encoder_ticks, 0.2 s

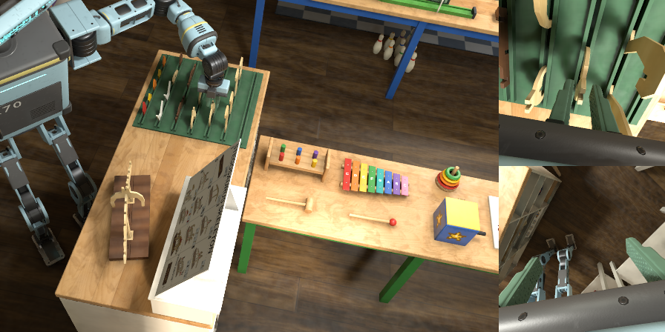R joints -3 131 33 104 127 -84 33, 433 -345 374, 0 0 -100, 0 -100 0, 110. L joints 98 101 -95 102 89 -73 133, 306 610 98, -1 0 -100, 74 67 -1, 22. Torso joints 455. Base. Camera 1369 -210 1567, -41 42 -81, 61 79 9
2018,3543,2425,3236,3495,1094,2420,110,3164,3195,969,3204,3058,1213,3559,22,455,0,0,2048

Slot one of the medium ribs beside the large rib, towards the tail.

2018,3543,2425,3236,3495,1094,2420,110,3164,3195,969,3204,3058,1213,3559,0,455,0,0,2048
